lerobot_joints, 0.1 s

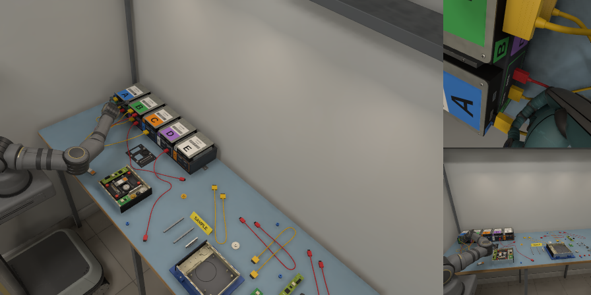R joints 45 100 88 86 113 -36 -37, 621 195 85, 47 88 10, 1 10 -99, 0, tips 15 33 91, 16 45 92, 5 37 55. Torso joints 565. Base. Camera -26 -1078 1203, 54 45 -72, 71 -70 10
{"j1.pos": 44.9, "j2.pos": 100.0, "j3.pos": 88.4, "j4.pos": 86.2, "j5.pos": 113.2, "j6.pos": -35.5, "j7.pos": -37.1, "grip.pos": 0, "thumb_x.pos": 14.8, "thumb_y.pos": 33.1, "thumb_z.pos": 90.7, "index_x.pos": 15.6, "index_y.pos": 44.9, "index_z.pos": 92.2, "middle_x.pos": 5.4, "middle_y.pos": 37.3, "middle_z.pos": 54.8, "t1.pos": 565.1, "forward.pos": 0.0, "left.pos": 0.0, "turn_left.pos": 0.0}

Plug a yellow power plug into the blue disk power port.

{"j1.pos": 44.2, "j2.pos": 100.2, "j3.pos": 88.8, "j4.pos": 85.0, "j5.pos": 113.5, "j6.pos": -36.0, "j7.pos": -37.8, "grip.pos": 0, "thumb_x.pos": 15.4, "thumb_y.pos": 37.4, "thumb_z.pos": 88.4, "index_x.pos": 16.7, "index_y.pos": 40.6, "index_z.pos": 89.8, "middle_x.pos": 5.4, "middle_y.pos": 37.1, "middle_z.pos": 54.1, "t1.pos": 565.1, "forward.pos": 0.1, "left.pos": 0.0, "turn_left.pos": 0.0}
